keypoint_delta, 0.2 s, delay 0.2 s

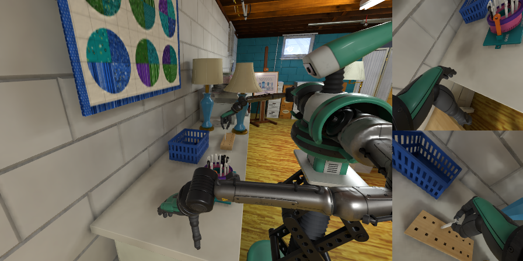R 208 414 1221, 0 100 1, -96 -1 29, 0, tips 15 35 124, 17 57 126, 6 44 65, -10 41 58, -21 40 52. L -36 412 371, -1 100 -1, 56 -1 -83, 96, tips 15 17 120, 21 -111 122, 4 -112 123, -12 -112 118, -28 -109 99. Base. Camera 548, 0 34 94, 100 1 0

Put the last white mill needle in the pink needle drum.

R487480443496500502503500494t501512496i501489496m500501498r499501499l500500500 L500500500t500500500m501500500r500500500l500500500 B500500500
